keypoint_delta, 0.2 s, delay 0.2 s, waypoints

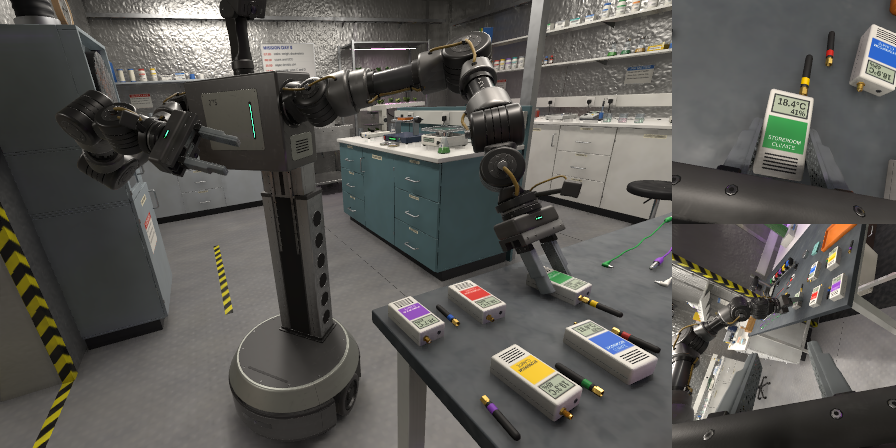R -205 81 601, 94 27 -19, -33 72 -61, 51. L 346 310 479, 28 81 -51, -87 0 -49, 44. Camera 1223, -2 35 93, 100 7 0

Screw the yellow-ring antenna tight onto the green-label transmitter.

R500501500499500499499499499 L500501500483499490517499510
